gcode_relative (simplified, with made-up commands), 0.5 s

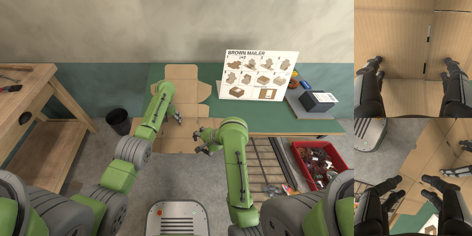R 394 -118 110, 33 19 -92, 74 55 38, 40, tips 18 -30 146, 18 26 145, -18 26 145, -18 -26 145. L 576 52 15, 0 0 -100, 0 100 0, 126, tips 18 75 146, 18 -74 147, -18 -74 147, -18 75 147. Base. Head 0 54. Camera 103 -1 707, 58 0 -81, 0 -100 0

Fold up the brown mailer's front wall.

T1 G91 G1 X-13.5 Y21.6 Z-65.6 A9.0 B2.9 C-27.4 S47.1
T1 M100 (thumb) 0.0 1.3 0.3
T2 G91 G1 X0.1 Y0.1 Z-1.3
